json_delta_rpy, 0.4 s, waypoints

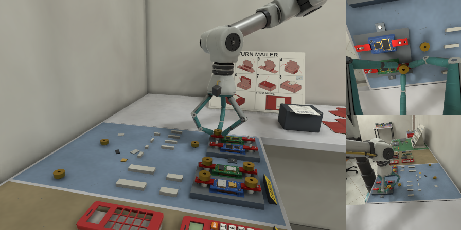R 317 -362 12, 0 0 -100, 79 -62 0, 30, tips 0 -21 168, 19 11 168, -18 10 168. Base. Camera 308 315 298, 21 -93 -30, -97 -22 2

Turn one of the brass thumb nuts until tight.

{"arm": {"position": {"x": 0.3, "y": -0.4, "z": 0.5}, "rotation": {"roll": 0.1, "pitch": 0.0, "yaw": 48.7}, "grip": 0.12, "thumb": {"thumb_x": 0.0, "thumb_y": 5.3, "thumb_z": 0.0}, "index": {"index_x": -4.1, "index_y": -3.1, "index_z": 0.0}, "middle": {"middle_x": 3.5, "middle_y": -1.5, "middle_z": 0.0}}}
